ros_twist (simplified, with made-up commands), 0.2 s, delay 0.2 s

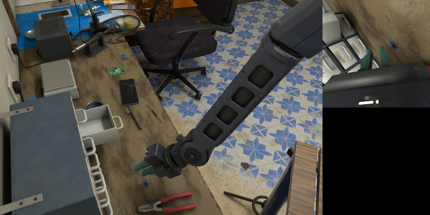R 12 707 65, -17 69 -71, 16 -69 -71, 20. Camera -407 466 826, 65 28 -71, 40 -92 1

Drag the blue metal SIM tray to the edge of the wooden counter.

twist: {linear: {x: -0.009, y: -0.005, z: -0.082}, angular: {x: 0.00, y: 0.00, z: 0.04}}
gripper: {position: 0.020}
